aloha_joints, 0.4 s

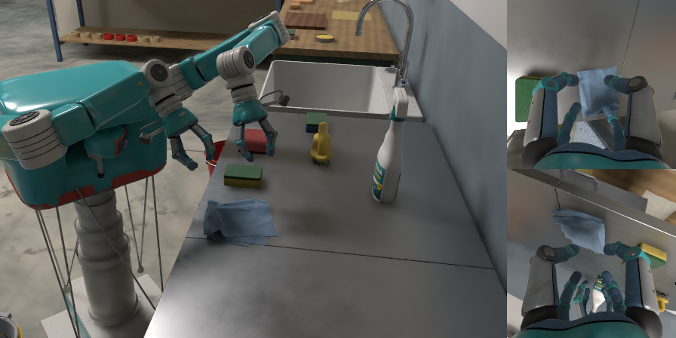R joints 111 13 -61 94 65 -95 -3, 431 131 118, 59 21 -78, -27 96 5, 50, tips 0 -32 123, 32 0 123, 0 32 123, -32 0 123. L joints 125 77 -96 115 -84 71 79, 500 249 128, 48 -2 -88, 85 26 46, 52, tips 0 33 123, 32 0 123, 0 -32 123, -33 0 123. Torso joints 298. Camera 1265 -362 653, -68 53 -50, 60 80 2
[2.179, 1.347, -1.677, 2.014, -1.472, 1.246, 1.372, 0.41, 0.000, 0.033, 0.123, 0.032, 0.000, 0.123, 0.000, -0.032, 0.123, -0.033, 0.000, 0.123, 1.937, 0.231, -1.071, 1.636, 1.134, -1.659, -0.057, 0.40, 0.000, -0.032, 0.123, 0.032, 0.000, 0.123, 0.000, 0.032, 0.123, -0.032, 0.000, 0.123, 0.298]

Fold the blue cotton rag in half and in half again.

[2.158, 1.280, -1.672, 1.933, -1.457, 1.252, 1.245, 0.38, 0.000, 0.029, 0.122, 0.027, 0.000, 0.122, 0.000, -0.027, 0.122, -0.027, 0.000, 0.122, 1.935, 0.232, -1.072, 1.635, 1.133, -1.657, -0.059, 0.40, 0.000, -0.032, 0.123, 0.032, 0.000, 0.123, 0.000, 0.032, 0.123, -0.033, 0.000, 0.123, 0.298]
